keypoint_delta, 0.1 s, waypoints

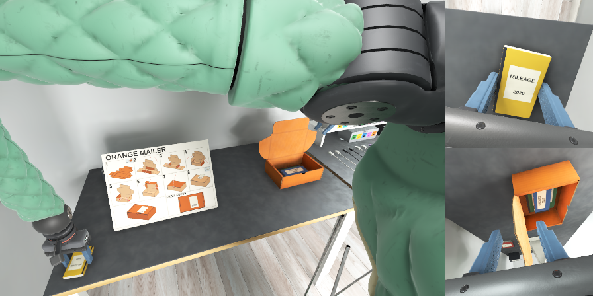R 533 494 1018, -59 78 -20, 32 0 -95, 50. L -478 686 406, 0 100 0, -98 0 -18, 59. Base. Camera 700, 0 51 86, 100 -1 0

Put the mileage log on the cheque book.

R499500500 L500500501510501502488501496 B500500500
